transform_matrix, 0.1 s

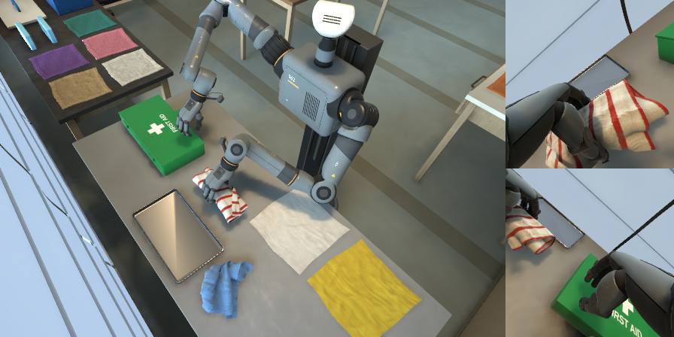R 485 -254 144, 0 1 -100, 100 8 0, 30, tips 16 24 123, 26 70 124, 6 70 125, -15 70 121. L 562 9 78, 0 -1 -100, -100 -6 0, 70, tips 17 7 123, 27 -80 125, 6 -79 125, -15 -79 121. Base. Camera 892 604 1106, -40 -46 -80, -78 63 3
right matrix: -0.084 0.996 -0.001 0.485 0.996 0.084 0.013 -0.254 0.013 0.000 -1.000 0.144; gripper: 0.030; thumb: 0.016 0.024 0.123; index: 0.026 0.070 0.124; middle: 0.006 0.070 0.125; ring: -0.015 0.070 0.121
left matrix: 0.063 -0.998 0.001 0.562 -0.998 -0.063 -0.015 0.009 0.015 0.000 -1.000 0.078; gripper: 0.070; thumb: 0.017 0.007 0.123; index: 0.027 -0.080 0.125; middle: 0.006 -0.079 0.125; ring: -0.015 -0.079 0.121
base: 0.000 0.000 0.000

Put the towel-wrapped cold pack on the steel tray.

right matrix: -0.084 0.996 0.006 0.480 0.996 0.084 0.013 -0.254 0.012 0.007 -1.000 0.146; index: 0.025 0.070 0.124
left matrix: 0.063 -0.998 0.007 0.557 -0.998 -0.063 -0.014 0.009 0.014 -0.006 -1.000 0.082; gripper: 0.056; thumb: 0.018 -0.025 0.125; index: 0.025 -0.062 0.122; middle: 0.006 -0.070 0.122; ring: -0.015 -0.074 0.120
base: -0.001 0.000 -0.001
